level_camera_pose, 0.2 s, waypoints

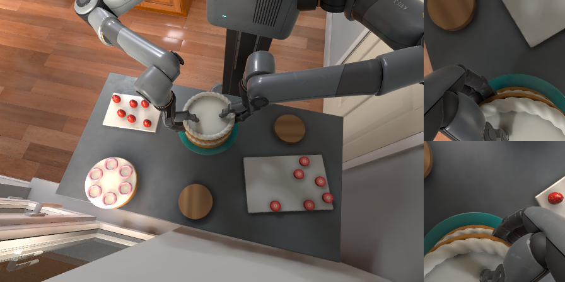R -70 657 294, 74 66 12, -66 75 -10, 32, tips 17 26 123, 26 76 124, 6 74 124, -15 79 121. L 51 654 315, -73 67 -12, -66 -74 -11, 31, tips 17 -27 123, 26 -76 125, 6 -72 125, -15 -77 121. Base. Camera 1614, 0 95 33, 100 0 0
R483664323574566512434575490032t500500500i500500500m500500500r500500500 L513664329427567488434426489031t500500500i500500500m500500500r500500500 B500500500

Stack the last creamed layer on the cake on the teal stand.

R482664323573567512434574490029t500501500i500499500m500498499r500499500 L513663329427567488434426489016t501496499i500503500m500503500r500501499
